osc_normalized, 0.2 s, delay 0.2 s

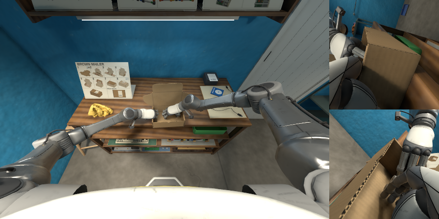R 596 -50 839, 20 4 -98, -6 100 3, 70, tips 12 8 133, 25 93 136, 7 94 135, -11 94 131. L 612 87 845, 61 -15 -78, 7 99 -13, 8, tips 16 -36 133, 25 -61 134, 6 -61 135, -12 -61 131. Base. Head 0 52. Camera 127 1 1543, 61 0 -79, 0 -100 0

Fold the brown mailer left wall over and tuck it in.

[-0.002, -0.005, 0.001, 0.000, 0.000, 0.000, -0.39, 0.000, 0.000, 0.000, 0.000, 0.000, 0.000, 0.000, 0.000, 0.000, 0.000, 0.000, 0.000, -0.001, 0.000, 0.012, 0.029, 0.044, 0.016, 0.65, -0.008, 0.034, -0.001, 0.000, -0.034, 0.000, 0.000, -0.040, 0.000, 0.000, -0.036, 0.001, 0.000, 0.000, 0.000, 0.000, 0.000]
